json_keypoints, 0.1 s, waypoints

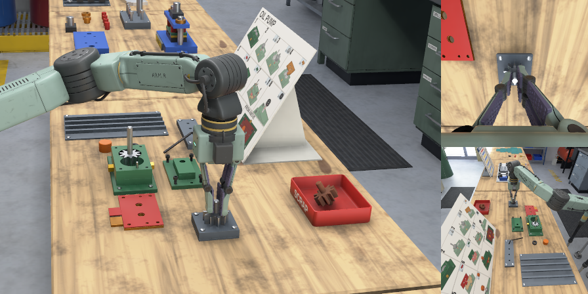R 763 -231 58, 0 0 -100, 100 -10 0, 10. Base. Camera 388 -1304 668, 31 86 -40, 95 -32 4
{"arm": {"points": [763.0, -230.3, 177.8, 748.3, -229.1, 57.8, 778.2, -231.9, 57.8]}, "base": [0.0, 0.0, 0.000]}

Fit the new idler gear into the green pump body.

{"arm": {"points": [762.4, -230.5, 178.6, 753.1, -229.3, 58.5, 773.1, -231.2, 58.7]}, "base": [-0.3, 0.1, 0.000]}
